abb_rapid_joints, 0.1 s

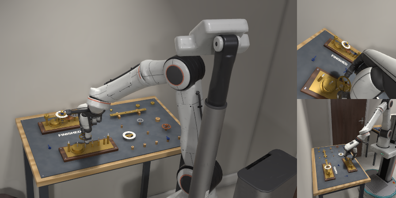R joints -11 12 118 -59 28 68, 641 56 86, 3 -1 -100, 93 -35 3, 27, tips 22 34 176, 22 100 178, 9 64 89, -14 61 80, -31 59 72. Torso joints 537. Base. Camera -537 833 1067, 63 -60 -49, -66 -75 8
MoveAbsJ [-10.8,11.9,118.4,-59.4,28.0,68.3], vmax, fine, tool0;
g_MoveTo 27.2;
Set_thumb [21.6,33.6,176.3];
Set_index [21.7,100.0,178.0];
Set_middle [9.1,64.1,89.2];
Set_ring [-14.2,61.5,79.5];
Set_little [-31.2,59.4,72.5];
Set_torso [536.8];
Set_base [0.0,0.0,0.0];

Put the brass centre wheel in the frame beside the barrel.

MoveAbsJ [-10.8,12.5,118.7,-60.8,27.4,70.1], vmax, fine, tool0;
g_MoveTo 11.7;
Set_thumb [21.4,41.0,175.7];
Set_index [22.0,93.2,176.9];
Set_middle [9.1,63.8,89.5];
Set_ring [-14.6,61.2,79.6];
Set_little [-30.4,58.9,72.8];
Set_base [-0.1,0.1,0.0];
